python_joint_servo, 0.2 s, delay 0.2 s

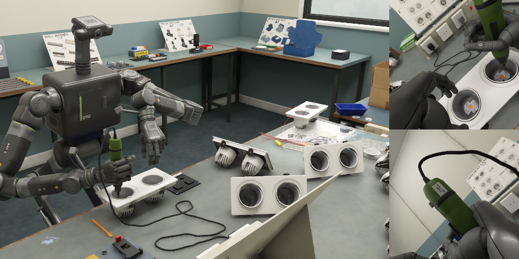R joints 18 41 -25 115 43 8 79, 506 -123 972, 30 94 16, 87 -34 35, 0, tips 20 35 120, 19 44 118, 6 45 79, -10 40 76, -24 40 70. L joints 77 20 -64 117 47 -97 66, 456 -19 920, -2 -9 -100, -96 28 0, 57, tips 15 -10 125, 23 -82 125, 6 -83 125, -10 -40 66, -21 -39 60. Torso joints 211. Base. Camera 1492 -877 1572, -63 68 -37, 73 69 1
right.servo_j([0.316, 0.723, -0.444, 2.006, 0.750, 0.132, 1.373])
right.gripper.move(0.000)
right.move_thumb(0.020, 0.035, 0.120)
right.move_index(0.019, 0.044, 0.118)
right.move_middle(0.006, 0.045, 0.079)
right.move_ring(-0.010, 0.040, 0.076)
right.move_little(-0.024, 0.040, 0.070)
left.servo_j([1.351, 0.349, -1.109, 2.036, 0.813, -1.692, 1.148])
left.gripper.move(0.057)
left.move_thumb(0.015, -0.010, 0.125)
left.move_index(0.023, -0.082, 0.125)
left.move_middle(0.006, -0.083, 0.125)
left.move_ring(-0.010, -0.040, 0.066)
left.move_little(-0.021, -0.039, 0.060)
torso.move(0.211)
base.move(0.000, 0.000, 0.000)

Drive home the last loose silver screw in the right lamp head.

right.servo_j([0.311, 0.722, -0.452, 2.002, 0.744, 0.135, 1.366])
right.move_thumb(0.021, 0.059, 0.111)
right.move_index(0.020, 0.036, 0.113)
right.move_middle(0.006, 0.044, 0.074)
right.move_ring(-0.010, 0.040, 0.066)
right.move_little(-0.021, 0.039, 0.060)
left.gripper.move(0.058)
left.move_index(0.023, -0.083, 0.125)
left.move_middle(0.006, -0.082, 0.125)
